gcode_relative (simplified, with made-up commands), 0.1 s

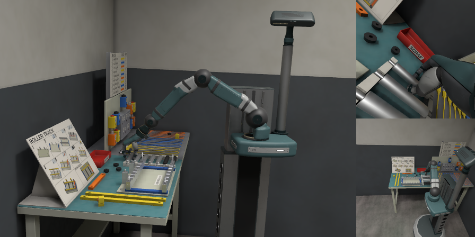R -65 -649 24, -4 1 -100, -16 -99 0, 12, tips 16 28 124, 15 66 126, 7 44 75. Base. Camera 1882 -541 628, -98 7 -19, 7 100 4

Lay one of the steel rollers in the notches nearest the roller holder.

G91 G1 X0.0 Y0.0 Z0.0 A0.0 B0.0 C0.0 S0.0
